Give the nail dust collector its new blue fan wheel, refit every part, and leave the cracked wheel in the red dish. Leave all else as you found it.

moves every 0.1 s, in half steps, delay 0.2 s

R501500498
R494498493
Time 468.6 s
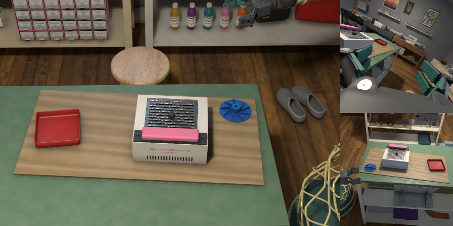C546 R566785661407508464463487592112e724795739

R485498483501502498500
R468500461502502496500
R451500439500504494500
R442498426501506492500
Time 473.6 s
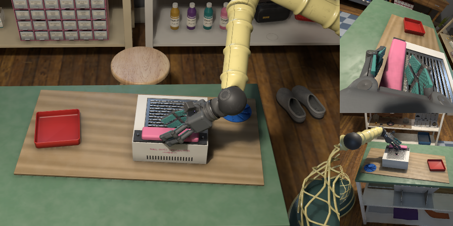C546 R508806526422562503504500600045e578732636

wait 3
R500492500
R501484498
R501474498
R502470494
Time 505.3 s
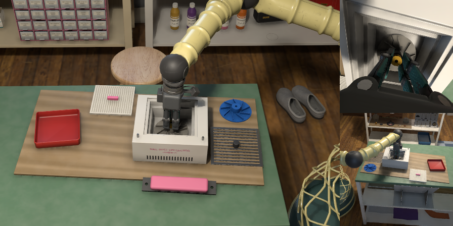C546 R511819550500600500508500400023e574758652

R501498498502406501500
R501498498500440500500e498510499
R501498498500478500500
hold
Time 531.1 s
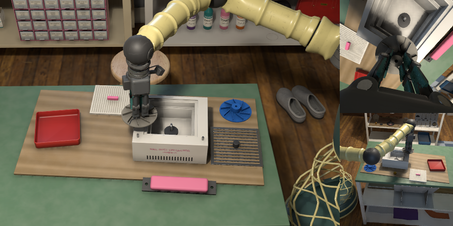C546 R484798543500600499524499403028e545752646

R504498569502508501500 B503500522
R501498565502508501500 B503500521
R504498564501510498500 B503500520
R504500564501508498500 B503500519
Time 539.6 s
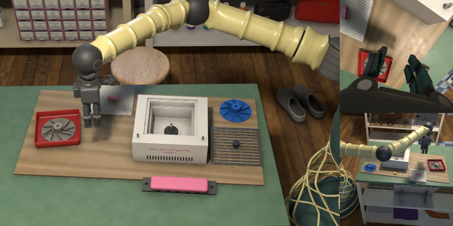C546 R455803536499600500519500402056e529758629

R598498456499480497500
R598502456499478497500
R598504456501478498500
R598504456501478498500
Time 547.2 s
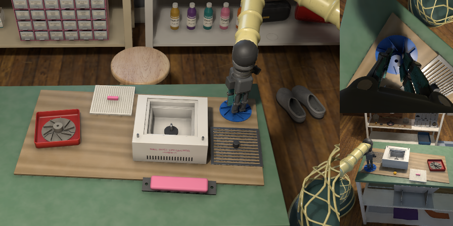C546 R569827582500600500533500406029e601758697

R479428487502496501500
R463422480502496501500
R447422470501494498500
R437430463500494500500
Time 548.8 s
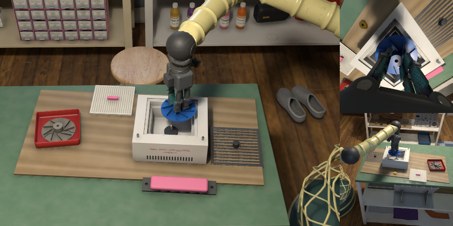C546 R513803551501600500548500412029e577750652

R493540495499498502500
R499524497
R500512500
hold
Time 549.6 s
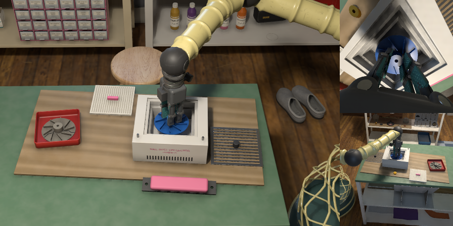C546 R510813550500600500549500413029e576754651

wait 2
R501504498
R501508498
R500508500
R500506500
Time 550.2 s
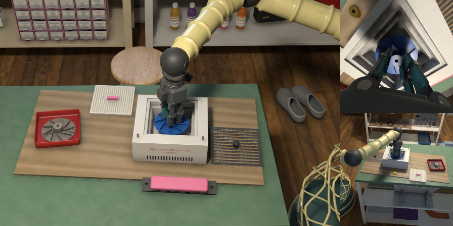C546 R511814550500600500549500413029e576755651

R501508498
R501510498
hold
R500500500
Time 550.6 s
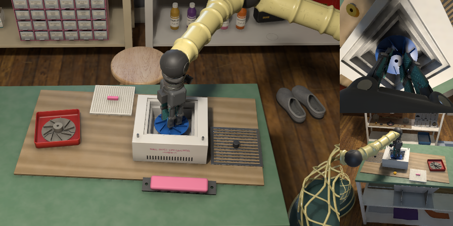C546 R511816550500600500549500413029e575756651

hold
hold
R500512500
R500522500
R500528500
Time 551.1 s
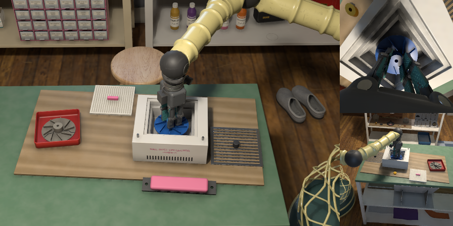C546 R510816550500600500549500413029e575756651

R500528500
R500522500
R500512500
hold
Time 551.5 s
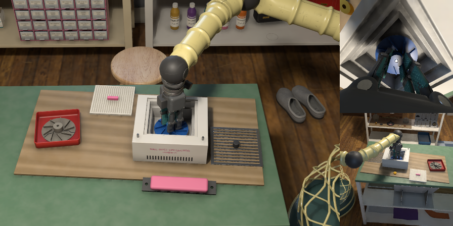C546 R510823550500600500549500413029e575759651

R501502498
hold
hold
R500502500502500501519
hold
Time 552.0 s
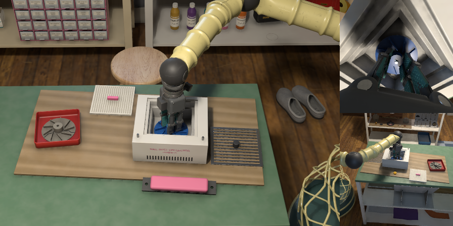C546 R510823550500600500549500413029e575759652

R501502498
hold
R500492500
R500478500
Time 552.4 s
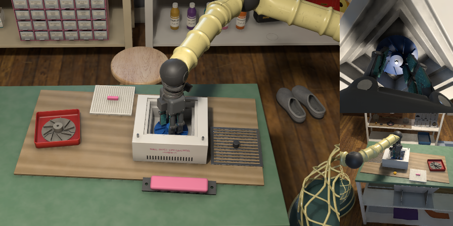C546 R510823550500600500549501413048e575759651

R501454503500502500500e504484502
R501432507500504500500e507474505
R501422524500506500503e513466516
R500422548500510500503
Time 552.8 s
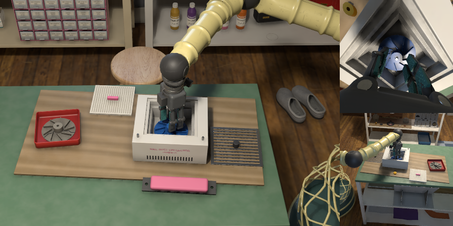C546 R510812551499600500547500412048e576755652

R498434573501514498500
R497452592501516498500
R499482599500516500500
R496508600500516500500
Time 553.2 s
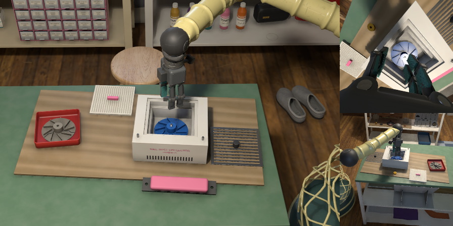C546 R510799569500600500537500407051e581749662

R494536593500516500500
R496564583500518500500
R500580565501516498500
R500588543501512498500e507548531
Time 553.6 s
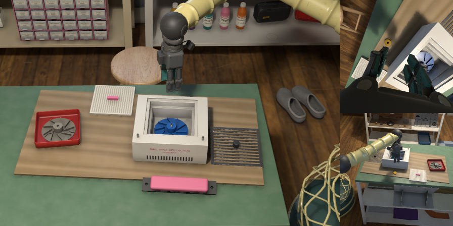C546 R509810588500600500525500403051e588752677

R499576523500510500500
R498554510
R501526503500502500500
R503510499
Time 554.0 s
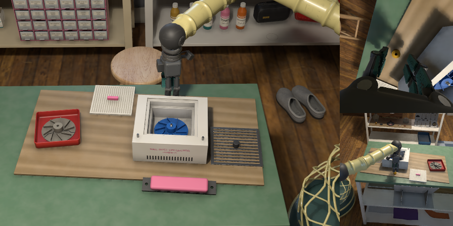C546 R509823593500600500519500402051e589761682

hold
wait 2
R499498497
hold
hold
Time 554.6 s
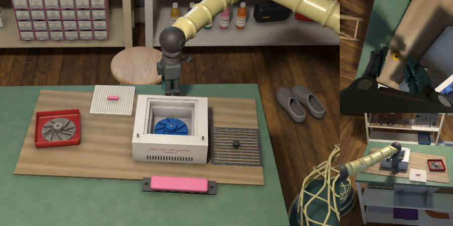C546 R509825593500600500519500402051e589761683

hold
hold
hold
R501500503
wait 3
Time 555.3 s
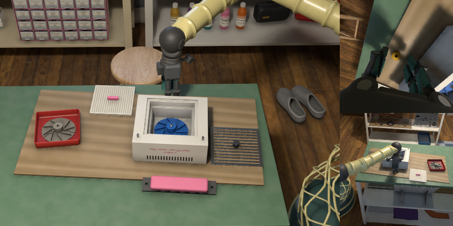C546 R510825593500600500519500402051e589761683

hold
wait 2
R501510498500500500491
R499522497
R499530497
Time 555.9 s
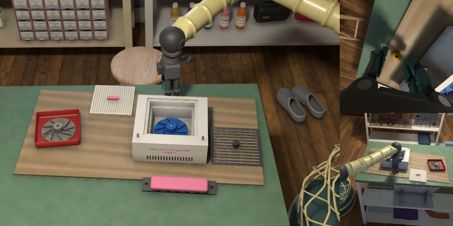C546 R510826593500600500519500402048e589761683

R500530500
R500522500
R500512500
R501506498
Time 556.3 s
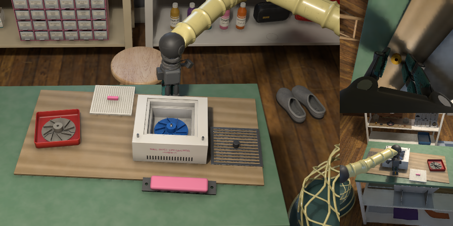C546 R509832593500600500519500402042e589764683

hold
hold
R500500500500500500473
hold
hold
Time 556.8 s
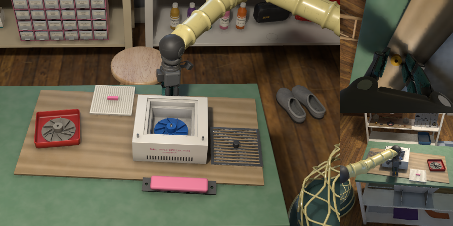C546 R509832593500600500519500402042e589764683

hold
hold
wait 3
R500490500
R501478498
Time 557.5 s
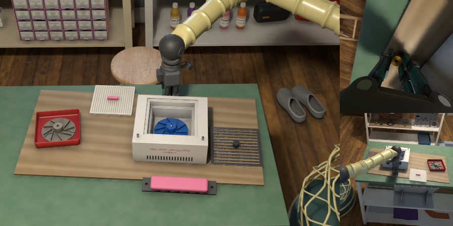C546 R509832593500600500519500402023e589764683

R502458496500496500500
R500440494502488501500
R502420486502480501500
R503412471500476500500e495468481
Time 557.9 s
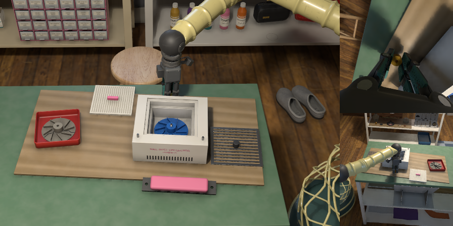C546 R509822592500600500525500403023e589760682

R503420456500474500500
R500440446501474498500
R501464434501474498500
R503486424502472501500
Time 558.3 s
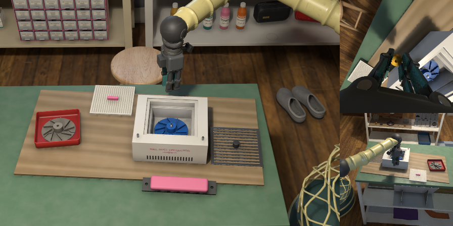C546 R510807584500600500541500409023e587753676

R502496410502470501500
R504500400500470500500
R504512405500472500500
R503524419499476502500
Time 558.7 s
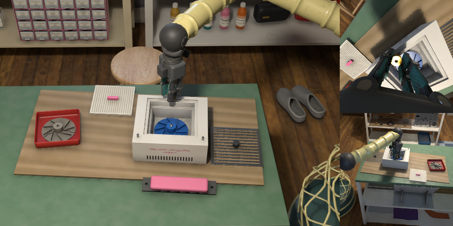C546 R510805564500600501561500421023e580751661

R502536442497480501500
R501542461498486499500e485530474
R499536480500492500500e491528490
R500524494e496516498
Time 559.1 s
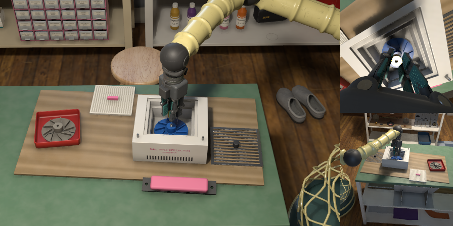C546 R510814550501600500573500431023e576756651

Re501502503
R502502501
hold
R499498502
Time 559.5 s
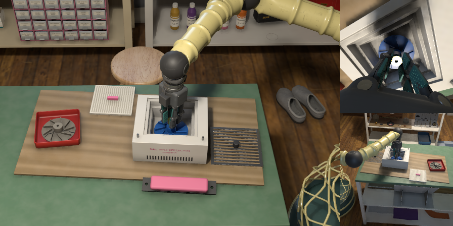C546 R511816550500600500573500432023e575757651

R499498502
hold
hold
hold
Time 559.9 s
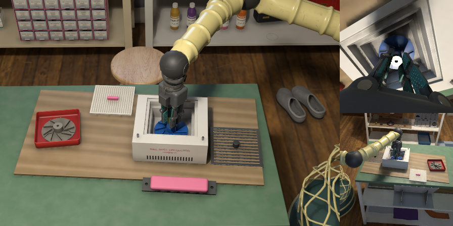C546 R510816550500600501573500432023e575757651

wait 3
R500504500
R501508498
R501508498
R500506500
R502508501
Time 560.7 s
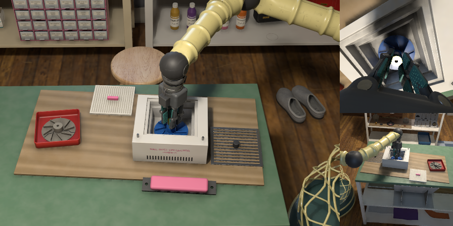C546 R510817550500600501573500432023e575758651

R502510501
R500508500
R500506500
hold
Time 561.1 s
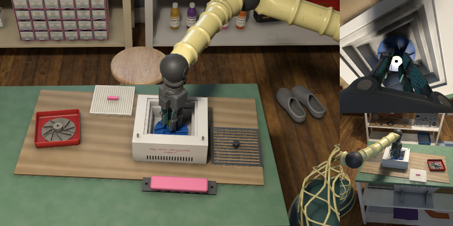C546 R511819550500600500573500432023e575759651

hold
R501504498497542501500e503480499
R500504500497584501500e508456497
R500504500500596500500
R501504498500598500500
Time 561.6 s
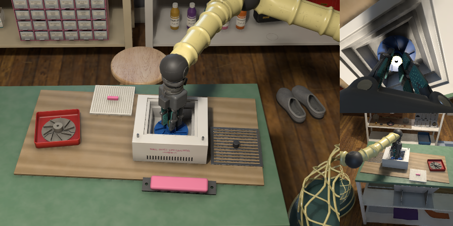C546 R511819550500600500549500413023e576754651

R501504498497598501500
R501504498497600501500
R501502498497602501500
R501502498497602501500
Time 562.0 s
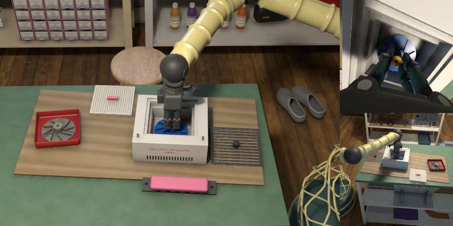C546 R511819550500600500475500403023e577749650

R501502498497602501500
R501502498497602501500
R501502498497604501500
R500502500497604501500
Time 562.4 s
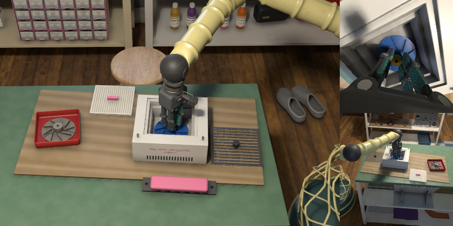C546 R511819550500600500419500441023e577744648

R500502500497602501500
R500502500499604502500
R500502500499604502500
R500502500499602502500
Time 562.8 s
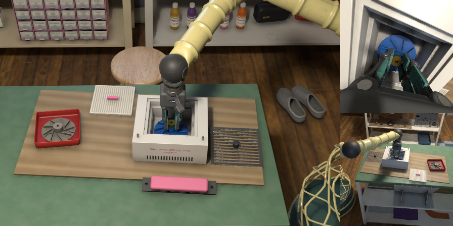C546 R511819550501600500404501527023e579739646

R500502500499604502500
R502502501499604502500
R502502501499602502500
R502502501499604502500
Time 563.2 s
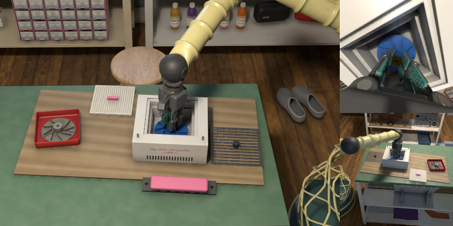C546 R510819550501600500444500583023e580732644

R500502500499604502500
R500502500499602502500
R502502501499602502500
R502502501499606502500
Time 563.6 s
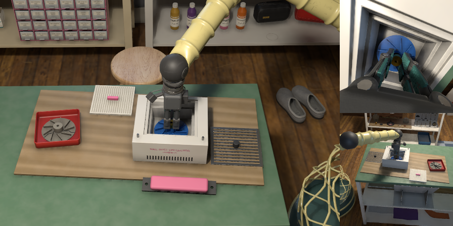C546 R510819550500600500520500598023e583725640

R502502501500608500500
R502502501500606500500
R502502501499606502500e518456462
R502502501499580502500
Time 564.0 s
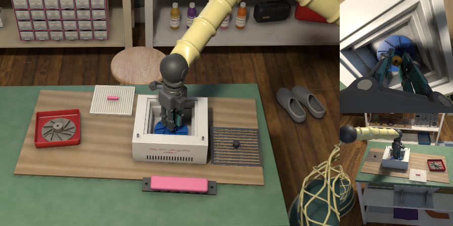C546 R510819550500600500585500553023e586717633

R502502501500536500500
hold
hold
R502502501500498500515
